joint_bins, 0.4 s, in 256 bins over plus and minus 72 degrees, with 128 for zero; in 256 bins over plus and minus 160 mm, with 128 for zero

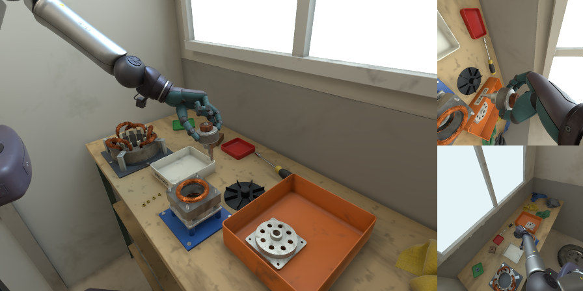R joints -42 52 -62 117 -22 -12 15, 546 -169 1058, 4 -70 -71, 100 5 0, 51, tips 17 13 125, 24 79 125, 6 79 125, -10 43 56, -22 42 51. Torso joints 799. Base. Camera 221 -652 1360, 51 69 -51, 78 -62 -5

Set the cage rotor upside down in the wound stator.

128 133 124 143 132 112 127 95 127 128 128 128 128 128 128 128 128 128 128 128 128 128 128 128 128 128 128
